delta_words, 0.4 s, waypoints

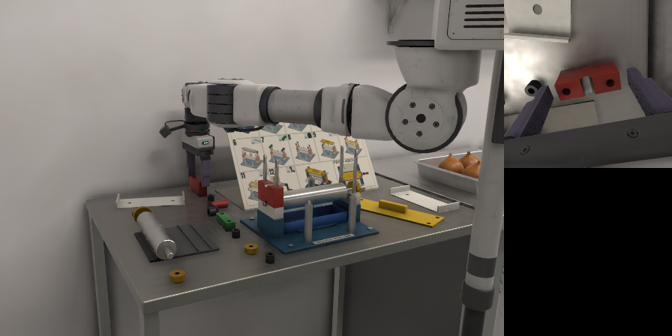R -146 356 1270, 0 100 0, -47 0 88, 90. Base. Camera 400, 0 25 97, 100 0 0

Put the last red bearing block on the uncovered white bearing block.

R down 7 near 1 tipaway 0 B500500500
